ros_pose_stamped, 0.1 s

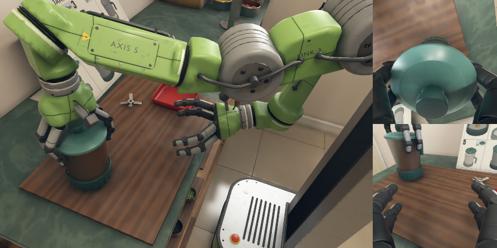R 410 222 86, 90 35 -26, 37 -93 0, 118, tips 18 -67 146, 18 67 146, -18 67 146, -18 -67 146. L 569 393 128, 0 0 -100, 41 91 0, 86, tips 19 50 146, 18 -52 146, -18 -52 146, -18 49 146. Base. Camera 262 664 568, 20 -67 -71, -93 -35 7
right_pose: {position: {x: 0.4099, y: 0.2221, z: 0.0855}, orientation: {x: -0.781, y: -0.149, z: -0.596, w: 0.112}}
right_gripper: {position: 0.1178}
right_thumb: {thumb_x: 0.0184, thumb_y: -0.0669, thumb_z: 0.1465}
right_index: {index_x: 0.0184, index_y: 0.0669, index_z: 0.1464}
right_middle: {middle_x: -0.0184, middle_y: 0.0669, middle_z: 0.1464}
right_ring: {ring_x: -0.0184, ring_y: -0.0667, ring_z: 0.1464}
left_pose: {position: {x: 0.5693, y: 0.3930, z: 0.1284}, orientation: {x: 0.209, y: 0.978, z: -0.001, w: 0.000}}
left_gripper: {position: 0.0855}
left_thumb: {thumb_x: 0.0195, thumb_y: 0.0497, thumb_z: 0.1461}
left_index: {index_x: 0.0184, index_y: -0.0518, index_z: 0.1463}
left_middle: {middle_x: -0.0184, middle_y: -0.0516, middle_z: 0.1464}
left_ring: {ring_x: -0.0184, ring_y: 0.0486, ring_z: 0.1462}
base: {forward: 0.0000, left: 0.0000, turn_left: 0.000}

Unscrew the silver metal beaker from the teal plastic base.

right_pose: {position: {x: 0.4092, y: 0.2216, z: 0.0859}, orientation: {x: -0.781, y: -0.149, z: -0.596, w: 0.112}}
right_gripper: {position: 0.1179}
right_thumb: {thumb_x: 0.0184, thumb_y: -0.0667, thumb_z: 0.1466}
right_index: {index_x: 0.0184, index_y: 0.0671, index_z: 0.1463}
right_middle: {middle_x: -0.0184, middle_y: 0.0671, middle_z: 0.1463}
right_ring: {ring_x: -0.0184, ring_y: -0.0669, ring_z: 0.1463}
left_pose: {position: {x: 0.5692, y: 0.3901, z: 0.1507}, orientation: {x: 0.222, y: 0.975, z: -0.001, w: 0.001}}
left_gripper: {position: 0.0704}
left_thumb: {thumb_x: 0.0185, thumb_y: 0.0127, thumb_z: 0.1406}
left_index: {index_x: 0.0184, index_y: 0.0127, index_z: 0.1243}
left_middle: {middle_x: -0.0184, middle_y: 0.0125, middle_z: 0.1244}
left_ring: {ring_x: -0.0184, ring_y: -0.0119, ring_z: 0.1252}
base: {forward: 0.0001, left: 0.0001, turn_left: 0.000}
